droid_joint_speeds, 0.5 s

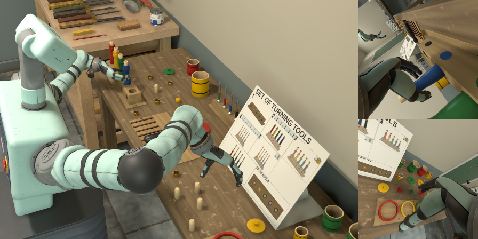R joints 133 89 -120 126 -134 92 -106, 463 -322 266, 0 0 -100, 78 -63 0, 81, tips 13 -10 103, 18 89 104, 3 90 105. L joints 19 45 44 56 134 -106 -131, 487 588 109, 97 0 -24, 1 100 1, 42, tips 12 -12 104, 20 -67 106, 5 -66 105. Torso joints 235. Base. Camera -27 -1152 1146, 33 74 -58, 91 -41 0

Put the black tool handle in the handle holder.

[0.00, 0.00, 0.00, 0.00, 0.00, 0.00, 0.00, 0.00, 0.000, 0.000, 0.000, 0.000, 0.000, 0.000, 0.000, 0.000, 0.000, -0.31, -0.01, 0.04, 0.43, 0.09, 0.02, 0.29, 0.47, 0.000, 0.000, 0.000, 0.000, 0.000, 0.000, 0.000, 0.000, 0.000, 0.000, 0.000, 0.000, 0.000]
